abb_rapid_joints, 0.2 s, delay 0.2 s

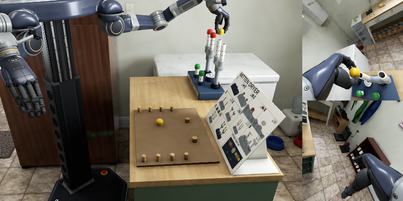R joints 70 79 -47 102 71 -100 19, 464 -361 371, 0 0 -100, 100 0 0, 96, tips 15 -12 123, 21 106 124, 4 106 125, -13 107 122, -28 104 102. L joints 81 89 -51 57 40 -92 37, 379 733 380, 0 0 -100, -25 -97 0, 27, tips 15 -25 125, 24 -68 126, 6 -67 125, -10 -43 56, -22 -42 51. Torso joints 701. Base. Camera 1194 -587 756, -63 61 -48, 69 72 1
T_ROB_R: MoveAbsJ [70.3,78.7,-47.0,102.5,70.6,-99.6,18.8], vmax, fine, tool0;
T_ROB_R: g_MoveTo 96.0;
T_ROB_R: Set_thumb [15.0,-12.0,123.1];
T_ROB_R: Set_index [21.1,105.7,124.2];
T_ROB_R: Set_middle [4.0,106.3,125.3];
T_ROB_R: Set_ring [-12.5,106.7,121.6];
T_ROB_R: Set_little [-28.1,104.4,102.2];
T_ROB_L: MoveAbsJ [81.3,89.2,-50.9,57.0,40.4,-92.5,36.5], vmax, fine, tool0;
T_ROB_L: g_MoveTo 27.3;
T_ROB_L: Set_thumb [14.6,-25.2,124.5];
T_ROB_L: Set_index [24.0,-67.7,125.6];
T_ROB_L: Set_middle [6.0,-67.3,125.2];
T_ROB_L: Set_ring [-10.3,-43.2,55.9];
T_ROB_L: Set_little [-21.9,-42.0,50.7];
Set_torso [700.9];
Set_base [0.0,0.0,0.0];

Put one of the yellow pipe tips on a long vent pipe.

T_ROB_L: MoveAbsJ [82.9,85.6,-53.0,60.4,40.0,-90.8,38.5], vmax, fine, tool0;
T_ROB_L: g_MoveTo 12.1;
T_ROB_L: Set_thumb [15.6,-35.7,122.4];
T_ROB_L: Set_index [23.3,-61.7,124.3];
T_ROB_L: Set_middle [5.9,-62.6,123.4];
T_ROB_L: Set_ring [-10.5,-43.5,55.8];
T_ROB_L: Set_little [-21.4,-41.5,51.0];
Set_base [0.0,0.1,0.0];
